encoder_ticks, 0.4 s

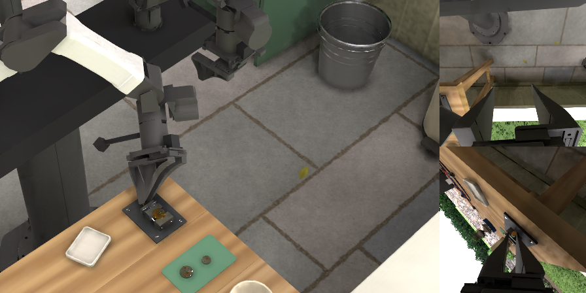R joints 51 49 83 43 147 34, 425 -56 22, 68 -50 -54, 4 76 -65, 15. L joints 10 9 107 63 91 12, 326 245 122, 2 1 -100, -3 100 1, 75. Camera 1106 -651 1195, -43 51 -75, 73 68 5
2629,2609,2996,2536,3726,2434,15,2167,2155,3260,2764,3084,2189,75

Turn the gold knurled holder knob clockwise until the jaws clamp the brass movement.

2630,2611,2994,2533,3723,2436,7,2167,2155,3260,2764,3084,2189,75
